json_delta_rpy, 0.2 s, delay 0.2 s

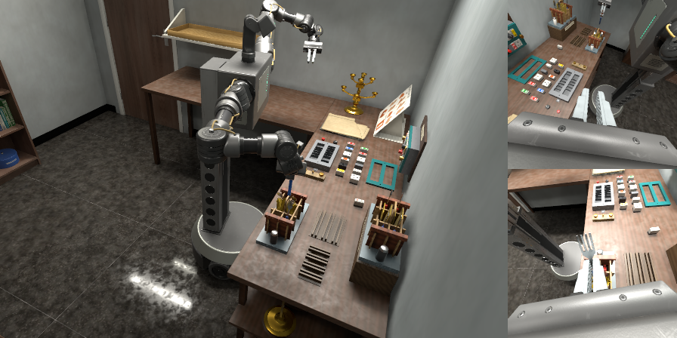R 362 -407 296, 1 73 -68, 100 3 5, 5. L 312 465 488, 6 -79 -60, -100 -5 -2, 15. Base. Camera 430 -1484 1063, -17 79 -58, 97 25 6

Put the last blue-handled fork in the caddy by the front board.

{"right": {"position": {"x": -4.6, "y": -8.4, "z": -29.1}, "rotation": {"roll": 1.6, "pitch": 0.5, "yaw": -1.7}, "grip": 0.00}}
